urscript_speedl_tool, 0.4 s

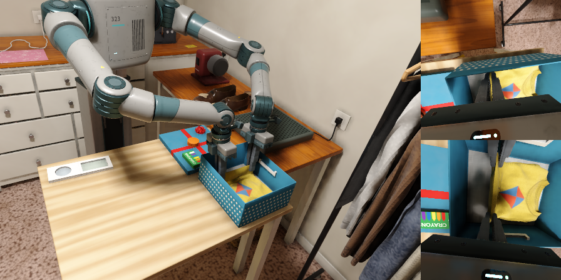R 122 708 810, 12 99 -4, 49 -10 -86, 7. L 246 708 888, 2 99 -12, 56 -11 -82, 7. Base. Camera 765, 7 56 83, 99 -12 0

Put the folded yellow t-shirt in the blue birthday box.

speedl(in_tool([0.001, -0.008, 0.007, 0.02, 0.00, 0.00]), a=5) # right
rq_move(242) # right
speedl(in_tool([0.001, -0.007, 0.005, 0.04, 0.02, 0.00]), a=5) # left
rq_move(247) # left
set_base([0.000, 0.000, 0.000])
